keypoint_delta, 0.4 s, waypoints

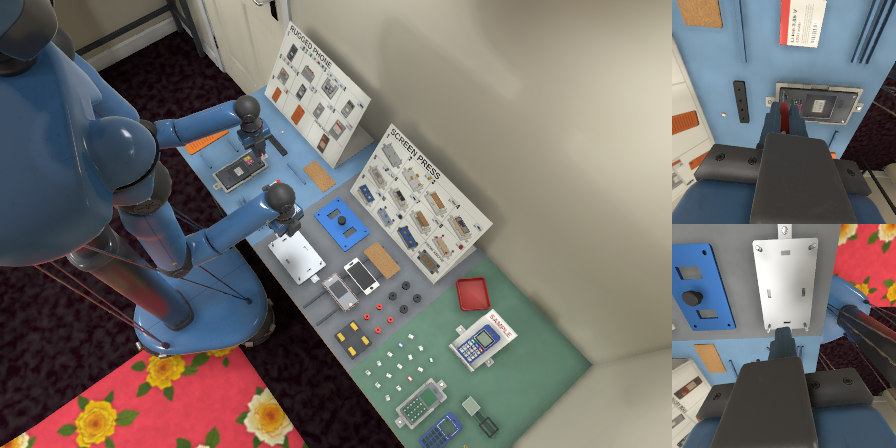R -140 1271 530, 0 100 -1, -68 -1 -73, 0. L -255 1305 835, 0 100 0, -85 0 -53, 14. Base. Camera 1407, 0 92 40, 100 0 0

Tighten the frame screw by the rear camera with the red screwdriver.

R500500499503500504496500498 L502500500526501499472501504 B500499500
